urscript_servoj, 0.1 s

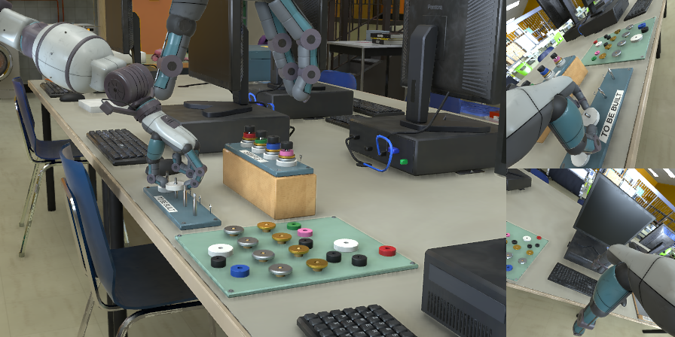R joints 83 90 -39 129 75 -72 41, 585 -420 342, 0 0 -100, 100 0 0, 119, tips 21 -14 152, 30 130 154, 6 130 155. L joints 71 80 -67 120 59 -34 16, 594 346 25, 3 -1 -100, -85 52 -3, 23, tips 24 -28 134, 25 -87 135, 9 -56 79. Torso joints 406. Base. Camera 459 -1159 428, 19 95 -23, 98 -20 1
servoj([1.4416, 1.5702, -0.6855, 2.2482, 1.3072, -1.2588, 0.7199]) # right
rq_move(0) # right
set_thumb([0.021, -0.014, 0.152]) # right
set_index([0.030, 0.130, 0.154]) # right
set_middle([0.006, 0.130, 0.155]) # right
servoj([1.2392, 1.3945, -1.1752, 2.0884, 1.0333, -0.5997, 0.2858]) # left
rq_move(206) # left
set_thumb([0.024, -0.028, 0.134]) # left
set_index([0.025, -0.087, 0.135]) # left
set_middle([0.009, -0.056, 0.079]) # left
set_torso([0.406])
set_base([0.000, 0.000, 0.0000])

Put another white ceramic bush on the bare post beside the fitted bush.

servoj([1.4419, 1.5714, -0.6852, 2.2485, 1.3083, -1.2580, 0.7196]) # right
servoj([1.2627, 1.3839, -1.2367, 2.0723, 0.9807, -0.5646, 0.3175]) # left
rq_move(239) # left
set_thumb([0.023, -0.032, 0.132]) # left
set_index([0.026, -0.083, 0.134]) # left
set_base([0.000, 0.000, 0.0001])
